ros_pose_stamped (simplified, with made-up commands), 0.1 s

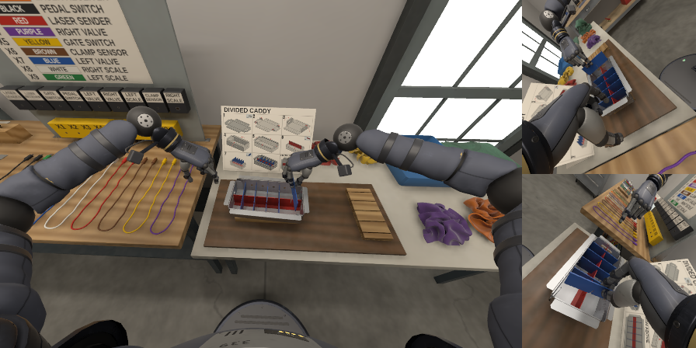R 515 -97 929, 1 7 -100, 7 100 7, 0, tips 15 40 124, 24 51 126, 7 53 124, -10 43 56, -22 42 51. L 489 202 966, 0 0 -100, 4 100 0, 47, tips 15 -4 124, 15 -89 125, 7 -44 75, -10 -40 66, -21 -39 60. Base. Camera 129 3 1392, 68 2 -74, 3 -100 0
right_pose: {position: {x: 0.5154, y: -0.0970, z: 0.9294}, orientation: {x: 0.036, y: 0.999, z: 0.034, w: 0.004}}
right_gripper: {position: 0.0000}
right_thumb: {thumb_x: 0.0151, thumb_y: 0.0395, thumb_z: 0.1243}
right_index: {index_x: 0.0242, index_y: 0.0508, index_z: 0.1257}
right_middle: {middle_x: 0.0069, middle_y: 0.0534, middle_z: 0.1243}
right_ring: {ring_x: -0.0097, ring_y: 0.0432, ring_z: 0.0558}
right_little: {little_x: -0.0217, little_y: 0.0415, little_z: 0.0510}
left_pose: {position: {x: 0.4888, y: 0.2019, z: 0.9655}, orientation: {x: -0.019, y: -1.000, z: -0.002, w: 0.000}}
left_gripper: {position: 0.0472}
left_thumb: {thumb_x: 0.0151, thumb_y: -0.0041, thumb_z: 0.1241}
left_index: {index_x: 0.0151, index_y: -0.0890, index_z: 0.1252}
left_middle: {middle_x: 0.0065, middle_y: -0.0438, middle_z: 0.0748}
left_ring: {ring_x: -0.0096, ring_y: -0.0403, ring_z: 0.0659}
left_little: {little_x: -0.0214, little_y: -0.0392, little_z: 0.0597}
base: {forward: 0.0000, left: 0.0000, turn_left: 0.000}

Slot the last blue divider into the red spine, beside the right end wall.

right_pose: {position: {x: 0.5163, y: -0.0969, z: 0.9273}, orientation: {x: 0.067, y: 0.997, z: 0.033, w: -0.004}}
right_gripper: {position: 0.0004}
right_thumb: {thumb_x: 0.0164, thumb_y: 0.0515, thumb_z: 0.1196}
right_index: {index_x: 0.0221, index_y: 0.0437, index_z: 0.1231}
right_middle: {middle_x: 0.0063, middle_y: 0.0492, middle_z: 0.1221}
right_ring: {ring_x: -0.0098, ring_y: 0.0434, ring_z: 0.0556}
right_little: {little_x: -0.0214, little_y: 0.0415, little_z: 0.0510}
left_pose: {position: {x: 0.4888, y: 0.2017, z: 0.9655}, orientation: {x: -0.019, y: -1.000, z: -0.002, w: 0.000}}
left_gripper: {position: 0.0474}
left_thumb: {thumb_x: 0.0151, thumb_y: -0.0039, thumb_z: 0.1241}
left_index: {index_x: 0.0151, index_y: -0.0891, index_z: 0.1252}
left_middle: {middle_x: 0.0065, middle_y: -0.0438, middle_z: 0.0747}
left_ring: {ring_x: -0.0097, ring_y: -0.0403, ring_z: 0.0660}
left_little: {little_x: -0.0212, little_y: -0.0394, little_z: 0.0594}
